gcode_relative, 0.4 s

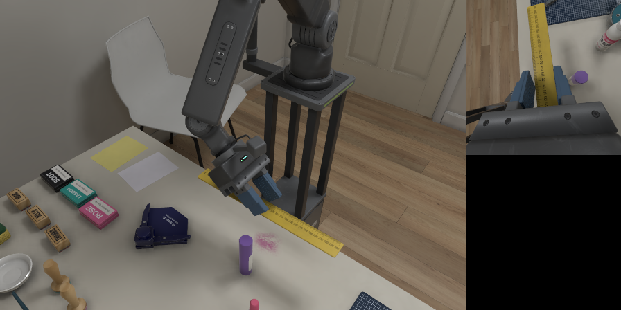R 415 171 140, -3 76 -64, 100 4 0, 33. Camera 788 434 632, -57 -52 -64, -66 75 -2

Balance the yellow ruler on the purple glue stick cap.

G91 G1 X47.9 Y9.7 Z-6.6 A0.0 B0.0 C0.0 S0.0
